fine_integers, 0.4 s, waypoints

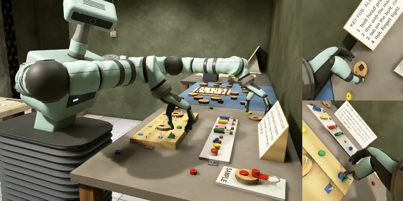R 585 -119 860, -2 7 -100, 98 17 0, 31, tips 13 17 104, 20 61 105, 6 61 105. L 810 255 838, 0 0 -100, -98 19 0, 61, tips 12 -3 104, 20 -76 105, 5 -76 105. Base. Camera 776 -846 1118, -36 91 -23, 93 37 1
58498,-11950,85968,-19816,-23605,-695,3130,1277,1730,10445,2046,6098,10506,577,6142,10508,80962,25491,83750,19942,-24239,18,6053,1245,-262,10447,2034,-7570,10545,538,-7580,10534,0,0,0

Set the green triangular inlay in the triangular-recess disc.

58535,-11977,84646,-20680,-23693,-46,3147,1288,1704,10447,2044,6084,10503,575,6149,10504,80960,25498,83755,19939,-24236,31,6075,1232,-273,10448,2033,-7589,10544,536,-7598,10536,1,0,-1
